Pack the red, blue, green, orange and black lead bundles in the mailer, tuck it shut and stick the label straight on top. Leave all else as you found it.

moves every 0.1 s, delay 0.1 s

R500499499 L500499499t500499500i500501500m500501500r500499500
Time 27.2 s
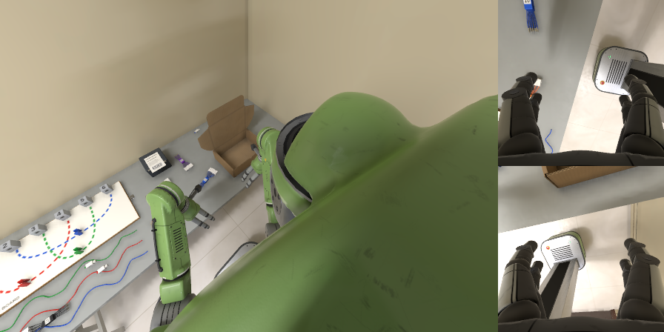C558 R512668342490599502584507554126t518426647i518574647m482574647r482426647e526636270 L445673301504599513584503445126t518574647i518426647m482426647r482574647e455641223 E453558

R502499500501497498500t500506500i500494500m500494500r500506500 L495501497500502503500t500494500i500506500m500506500r500494500
R505498502504492494500t500512500i500489500m500489500r500511500 L486504494500505509500t500488500i500512500m500512500r500488500
R509497506506487489500t500511500i500489500m500489500r500511500 L474506492500509516500t500489500i500512500m500512500r500488500
R513496511508482484500t500509499i500489499m500489499r500511499 L462507490499513522500t500491500i500511500m500511500r500489500
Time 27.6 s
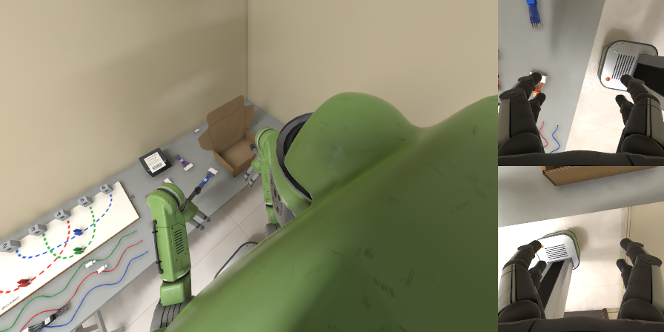C558 R515668344499600506577497563111t518437647i518564647m482564647r482436647e526636270 L439674299492599513578514439110t518563647i518437647m482437647r482563647e456642221 E453558

R518493517510479480500t500506500i500489500m500489500r500511500 L453505489498515527500t500494500i500511500m500511500r500489500
R523489522512477476500t500505500i500489500m500489500r500511500 L446501488496517531500t500495500i500511500m500511500r500489500
R525484526512477474500t500506500i500488500m500488500r500512500 L445494487493519532500t500495500i500511500m500511500r500489500
R526479529512477472500t500507500i500489500m500489500r500511500 L445488488492519533500t500493500i500511500m500511500r500489500
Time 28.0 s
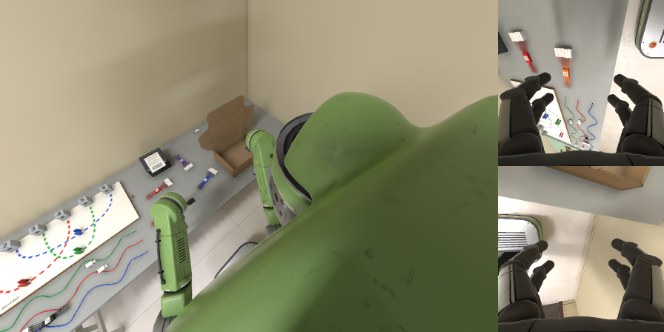C558 R525663354527593527545463581091t518444647i518551647m482551647r482449647e527637271 L415675294455588514548537421091t518556647i518449647m482449647r482551647e457643214 E453558

R524474530512479471500t500508500i500489500m500489500r500511500 L448484490491518533500t500492500i500511500m500511500r500489500
R522469531513480471500t500508500i500488500m500488500r500512500 L451479491489518533500t500491500i500511500m500511500r500489500
R518464532514480470500t500508500i500488500m500488500r500512500 L455475492487518532500t500491500i500512500m500512500r500488500
R513460532514481469500t500509500i500488500m500488500r500512500 L459473494486517532500t500491500i500512500m500512500r500488500
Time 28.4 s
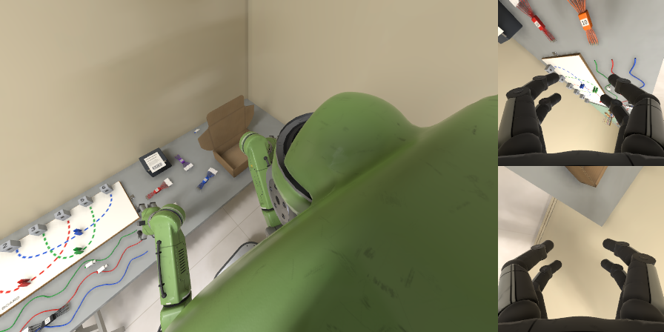C558 R535649370550567554497439579067t518454647i518537647m482537647r482463647e528639270 L393665291423561518506535406067t518546647i518462647m482462647r482538647e458644206 E453558

R507456531513482469500t500509500i500490500m500490500r500510500 L464471497485517531500t500492500i500511500m500511500r500489500
R502454529513482469500t500511500i500495500m500495500r500505500 L469470499484517531500t500490500i500506500m500506500r500495500
R495452527513482469500t500512500i500496500m500496500r500504500 L475470502483517531500t500488500i500504500m500504500r500496500
R488451524513482469500t500501499i500497499m500497499r500503499 L480472504482517530500t500499499i500503499m500503499r500497499
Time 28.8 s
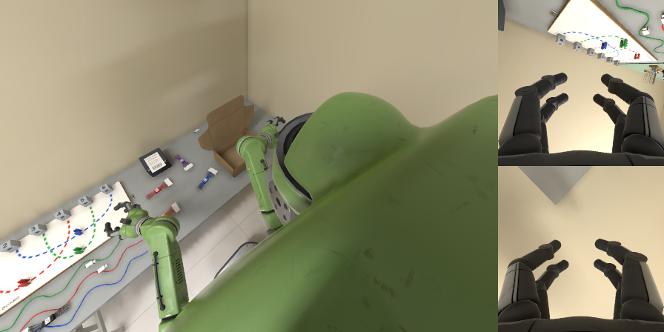C558 R536628384555530578448439560046t518466647i518529647m482529647r482471647e529640269 L378652291409528529471506404046t518534647i518472647m482472647r482529647e460645200 E453558

R481452520513482468500t500508498i500484496m500484496r500516496 L485474506482517529500t500491498i500516496m500516496r500484496
R475454517513482468500t500503500i500499500m500499500r500501500 L490476508481517529500t500496500i500501500m500501500r500499500
R469456513513482468500 L495479509480517529500t500492499i500508498m500508498r500492498
R464460510513483468500t500502500i500501500m500501500r500499500 L499482510480517527500t500499501i500492502m500492502r500507502
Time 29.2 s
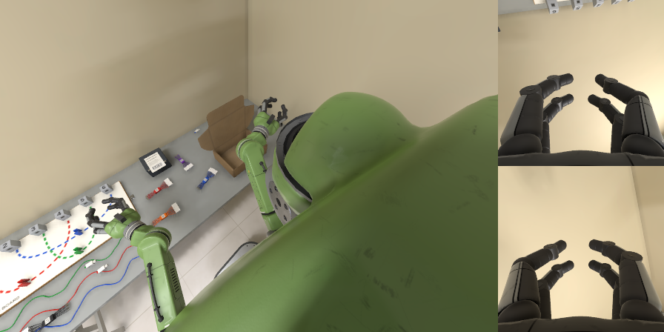C558 R524607392536491593412465531036t518472646i518523646m482523646r482477646e529641268 L373641296413500549455462419032t518527646i518479646m482479646r482522646e463645196 E453558

R458464506513483468500t500501501i500504501m500504501r500496501 L502484510481517527500
R454469502512482469500t500501500 L504487510481517527500
R451474497512482468500 L506490510481516526500i500497500m500497500
R449478494513483468500 L508489509481516526500
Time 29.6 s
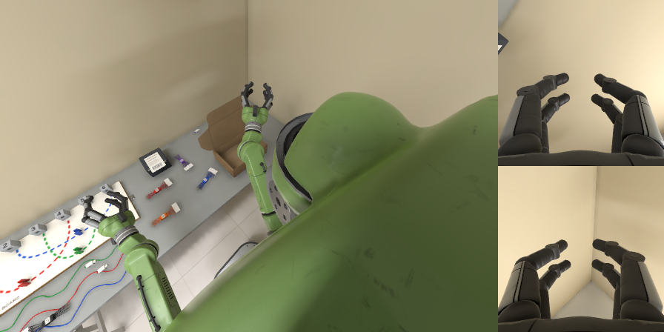C558 R503592394501465593400509504038t518473647i518526647m482526647r482474647e529641268 L375635301431487571461424448038t518527647i518473647m482473647r482526647e466644196 E453558

R448484490514483468500 L509489507481516526500
R447488486514483468500 L509491505481516526500
R448493483514484469500 L508491503480515526500
R450498480515484469500 L508490501479515527500
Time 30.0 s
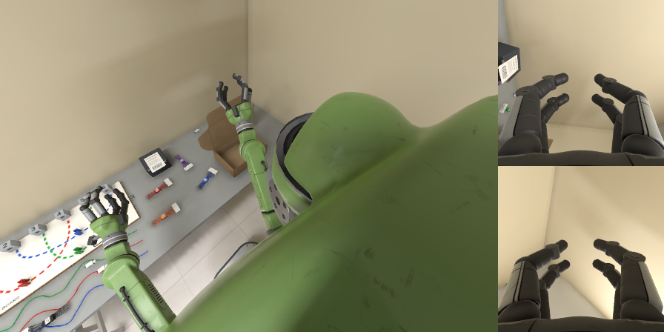C558 R478587388460456580417554489038t518473646i518527647m482527647r482473647e528640269 L379631304455488588488403481038t518527647i518473646m482473646r482526647e466644199 E453558

R453502478516484468500 L507490498479514527500
R456506476516484468500 L506490495479514527500
R461509475517485469500 L506490492478513527500
R466511473519486470500 L505489489477512527500
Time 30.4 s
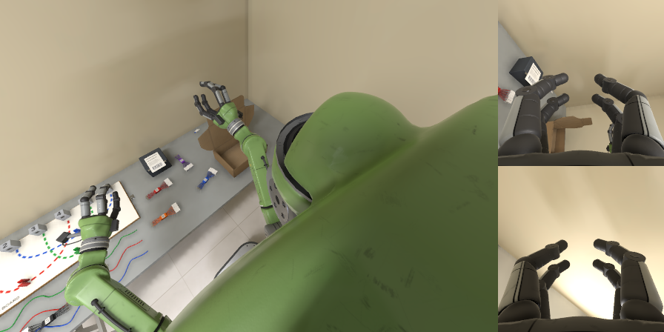C558 R457589377425466557454588492038t518473646i518527647m482527647r482473647e527639274 L382627303475505597528405512038t518527647i518473646m482473646r482526647e462644203 E453558

R470512473520486471500 L503488486476511527500
R474512473521487471500 L502488482475509527500
R479513474523487471500 L501488480475507525500
R483514475523488472500 L500487479476505522500
